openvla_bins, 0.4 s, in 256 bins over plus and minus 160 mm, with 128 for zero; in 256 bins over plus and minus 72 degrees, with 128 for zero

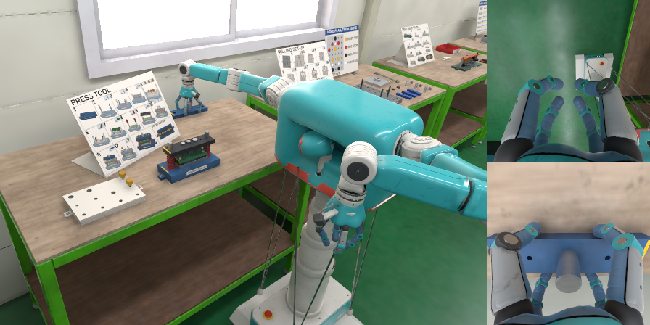R -279 -264 1878, -7 85 52, -99 -12 7, 89, tips 0 -55 123, 51 0 123, 0 47 123, -47 0 123. L 210 183 851, -9 85 52, -99 -14 7, 26, tips 0 20 123, 19 0 123, 0 -19 123, -19 0 123. Base. Camera 801, 7 -85 -53

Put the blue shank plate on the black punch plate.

128 128 128 128 128 128 168 128 131 128 128 128 128 128 127 128 128 128 128 128 128 128 128 128 128 52 128 128 128 128 128 128 128 128 128 128 128 128 128 128 128
